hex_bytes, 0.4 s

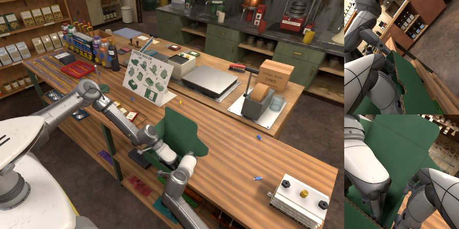R 76 856 608, 10 90 42, 46 -42 78, 32, tips 14 17 122, 16 83 124, 6 47 80, -11 43 71. L 7 913 630, 26 96 6, -73 16 66, 73, tips 8 15 131, 17 -102 137, 7 -47 80, -11 -44 72. Base. Camera 935, 0 65 76, 100 0 0

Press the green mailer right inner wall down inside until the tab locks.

800800800800800800D6C80C80C8008008008008008008008008008008008017FB8008008003BB8037D38137F57A77CB800800800800800800800800800
